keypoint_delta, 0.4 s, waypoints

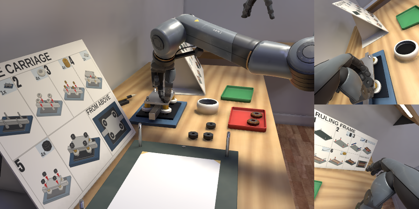R 412 101 1366, 0 100 0, -74 0 68, 96, tips 17 -13 122, 29 106 123, 6 107 125, -18 107 121. L 27 313 957, 0 100 -2, 15 -2 -99, 27, tips 16 -25 123, 26 -69 124, 6 -69 124, -13 -42 57. Camera 395, 0 34 94, 100 0 0

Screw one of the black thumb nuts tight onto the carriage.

R500500500 L502500500521501507476500499t500501500i500499500m500498501r500502508
